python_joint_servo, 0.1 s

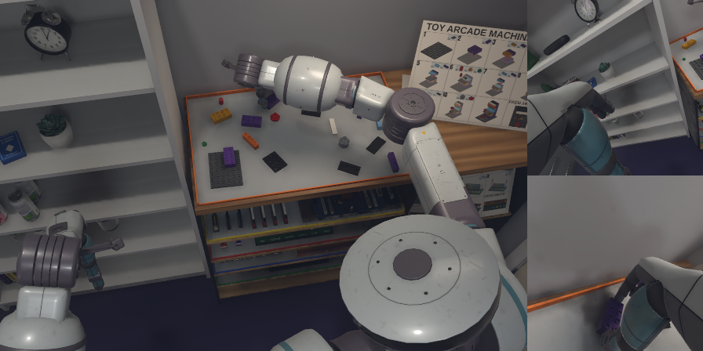R joints 130 23 -93 67 58 -105 110, 957 -192 33, 1 -3 -100, 33 -94 3, 35, tips 21 20 153, 22 97 155, 8 54 86. L joints 52 92 22 120 91 -90 31, 561 473 274, 0 0 -100, -100 0 0, 119, tips 21 14 152, 30 -130 154, 6 -130 154. Torso joints 268. Camera 28 340 1183, 49 -26 -83, -47 -88 0
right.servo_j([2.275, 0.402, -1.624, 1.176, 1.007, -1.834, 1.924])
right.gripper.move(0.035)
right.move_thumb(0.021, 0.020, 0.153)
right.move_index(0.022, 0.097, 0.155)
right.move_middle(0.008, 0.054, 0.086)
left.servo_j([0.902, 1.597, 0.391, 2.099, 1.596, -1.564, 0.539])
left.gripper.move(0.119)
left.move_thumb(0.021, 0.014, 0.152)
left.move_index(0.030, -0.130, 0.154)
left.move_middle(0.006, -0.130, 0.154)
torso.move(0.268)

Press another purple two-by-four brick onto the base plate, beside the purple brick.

right.gripper.move(0.021)
right.move_thumb(0.024, 0.053, 0.146)
right.move_index(0.027, 0.063, 0.147)
right.move_middle(0.008, 0.054, 0.084)
